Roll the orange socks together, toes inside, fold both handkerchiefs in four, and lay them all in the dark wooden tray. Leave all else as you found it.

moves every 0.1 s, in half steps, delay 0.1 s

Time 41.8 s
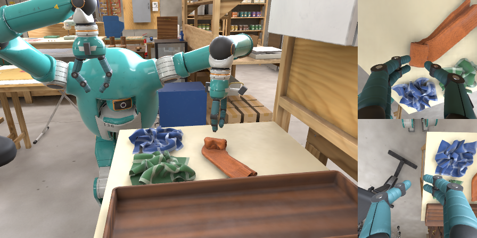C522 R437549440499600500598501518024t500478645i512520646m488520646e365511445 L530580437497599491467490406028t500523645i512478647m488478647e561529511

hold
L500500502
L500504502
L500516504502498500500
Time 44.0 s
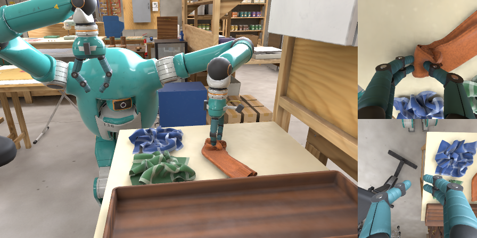C522 R437549440499600500598501518024t500478645i512520646m488520646e365511445 L530596440498600494472494404016t500521645i512487647m488489647e562533511

Li500505500m500506499
Li500505500m500506499
Li500506500m500506500
Li500506500m500505500
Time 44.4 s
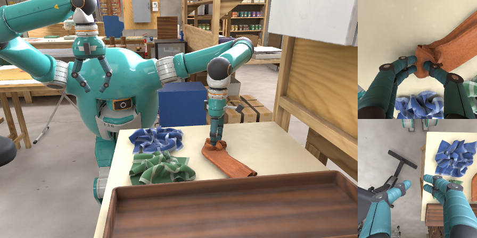C522 R437549440499600500598501518024t500478645i512520646m488520646e365511445 L530596440498600494472494404012t500521645i512492647m488493647e562533511

Li500506500m500506500
Lt500499500i500502499m500502499
Lt500493498i500505497m500506497
Lt500488496i500508495m500509495
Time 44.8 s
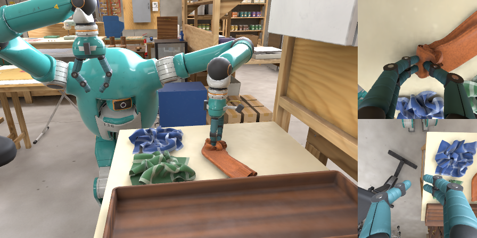C522 R437549440499600500598501518024t500478645i512520646m488520646e365511445 L530596440498600494472494404006t500520645i512498646m488497646e562533511

L500506506t500485495i500510495m500511494
L500504516m500510495
L497498532504498498500
L495492550
L493486562506496498500
